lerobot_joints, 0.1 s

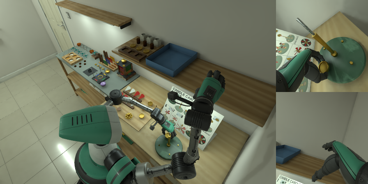R joints 128 39 -19 73 62 -96 25, 464 -302 677, 63 44 -64, 73 -4 68, 96, tips 15 -12 123, 21 106 124, 4 106 125, -13 107 122, -28 104 102. L joints 101 17 -94 93 85 -50 7, 487 -130 50, 2 1 -100, -34 94 1, 38, tips 15 -20 124, 24 -73 125, 6 -74 125, -10 -42 56, -22 -42 51. Torso joints 192. Base. Camera -23 -514 1133, 43 58 -70, 75 -66 -9
{"right_j1.pos": 127.8, "right_j2.pos": 39.1, "right_j3.pos": -19.2, "right_j4.pos": 73.1, "right_j5.pos": 62.4, "right_j6.pos": -96.2, "right_j7.pos": 24.6, "right_grip.pos": 100, "right_thumb_x.pos": 15.0, "right_thumb_y.pos": -12.0, "right_thumb_z.pos": 123.1, "right_index_x.pos": 21.1, "right_index_y.pos": 105.7, "right_index_z.pos": 124.2, "right_middle_x.pos": 4.0, "right_middle_y.pos": 106.4, "right_middle_z.pos": 125.3, "right_ring_x.pos": -12.5, "right_ring_y.pos": 106.7, "right_ring_z.pos": 121.6, "right_little_x.pos": -28.2, "right_little_y.pos": 104.4, "right_little_z.pos": 102.2, "left_j1.pos": 101.4, "left_j2.pos": 17.3, "left_j3.pos": -93.7, "left_j4.pos": 92.8, "left_j5.pos": 84.8, "left_j6.pos": -50.1, "left_j7.pos": 7.1, "left_grip.pos": 40, "left_thumb_x.pos": 15.3, "left_thumb_y.pos": -20.0, "left_thumb_z.pos": 124.4, "left_index_x.pos": 24.0, "left_index_y.pos": -73.3, "left_index_z.pos": 125.3, "left_middle_x.pos": 6.1, "left_middle_y.pos": -73.7, "left_middle_z.pos": 125.3, "left_ring_x.pos": -10.0, "left_ring_y.pos": -42.1, "left_ring_z.pos": 56.1, "left_little_x.pos": -21.8, "left_little_y.pos": -41.6, "left_little_z.pos": 50.7, "t1.pos": 192.1, "forward.pos": 0.0, "left.pos": 0.0, "turn_left.pos": 0.0}

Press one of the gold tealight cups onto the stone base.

{"right_j1.pos": 127.9, "right_j2.pos": 39.1, "right_j3.pos": -19.2, "right_j4.pos": 73.0, "right_j5.pos": 62.4, "right_j6.pos": -96.1, "right_j7.pos": 24.5, "right_grip.pos": 100, "right_thumb_x.pos": 14.9, "right_thumb_y.pos": -12.0, "right_thumb_z.pos": 123.1, "right_index_x.pos": 21.1, "right_index_y.pos": 105.6, "right_index_z.pos": 124.3, "right_middle_x.pos": 3.9, "right_middle_y.pos": 106.3, "right_middle_z.pos": 125.3, "right_ring_x.pos": -12.6, "right_ring_y.pos": 106.7, "right_ring_z.pos": 121.6, "right_little_x.pos": -28.2, "right_little_y.pos": 104.3, "right_little_z.pos": 102.2, "left_j1.pos": 101.2, "left_j2.pos": 17.3, "left_j3.pos": -93.9, "left_j4.pos": 92.8, "left_j5.pos": 84.7, "left_j6.pos": -50.1, "left_j7.pos": 7.1, "left_grip.pos": 25, "left_thumb_x.pos": 16.7, "left_thumb_y.pos": -33.4, "left_thumb_z.pos": 121.9, "left_index_x.pos": 22.9, "left_index_y.pos": -66.8, "left_index_z.pos": 124.4, "left_middle_x.pos": 6.1, "left_middle_y.pos": -67.4, "left_middle_z.pos": 123.7, "left_ring_x.pos": -10.1, "left_ring_y.pos": -42.3, "left_ring_z.pos": 55.9, "left_little_x.pos": -21.2, "left_little_y.pos": -41.2, "left_little_z.pos": 51.5, "t1.pos": 191.8, "forward.pos": 0.0, "left.pos": -0.1, "turn_left.pos": 0.0}
